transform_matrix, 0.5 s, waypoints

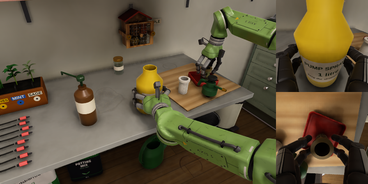R 538 -295 63, 12 -5 -99, -21 -98 2, 46, tips 18 -32 146, 18 31 146, -18 31 146, -18 -32 146. L 592 53 73, 83 -52 -20, -53 -85 0, 91, tips 18 55 147, 18 -52 147, -18 -52 147, -18 54 147. Base. Camera 185 495 479, 60 -57 -56, -69 -73 0
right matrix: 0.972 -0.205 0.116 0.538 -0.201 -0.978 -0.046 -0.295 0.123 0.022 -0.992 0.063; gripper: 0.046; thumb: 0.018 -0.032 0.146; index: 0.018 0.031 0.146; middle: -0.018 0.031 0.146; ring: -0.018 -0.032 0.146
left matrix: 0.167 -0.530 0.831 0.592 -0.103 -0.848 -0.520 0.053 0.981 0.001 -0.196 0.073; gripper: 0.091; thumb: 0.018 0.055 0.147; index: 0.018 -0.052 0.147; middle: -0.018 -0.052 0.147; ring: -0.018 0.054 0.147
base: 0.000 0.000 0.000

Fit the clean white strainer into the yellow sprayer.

right matrix: 0.972 -0.205 0.117 0.539 -0.201 -0.978 -0.047 -0.295 0.124 0.022 -0.992 0.076; gripper: 0.066; thumb: 0.018 -0.042 0.147; index: 0.018 0.041 0.147; middle: -0.018 0.041 0.147; ring: -0.018 -0.041 0.147
left matrix: 0.167 -0.530 0.831 0.592 -0.102 -0.848 -0.520 0.053 0.981 0.002 -0.196 0.072; gripper: 0.076; thumb: 0.018 0.022 0.144; index: 0.019 0.003 0.133; middle: -0.017 0.003 0.133; ring: -0.017 -0.006 0.132
